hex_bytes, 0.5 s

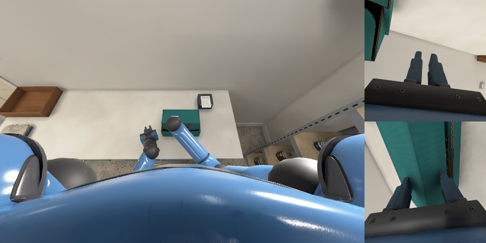R -42 731 363, 0 88 47, 0 47 -88, 56. L -220 720 317, -30 53 80, -94 0 -35, 17. Base. Head 0 63. Camera 897, 0 89 46, 100 0 0

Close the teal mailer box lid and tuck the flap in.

7FC8A989396E7F77F469A800800800800800800D09800800800800800
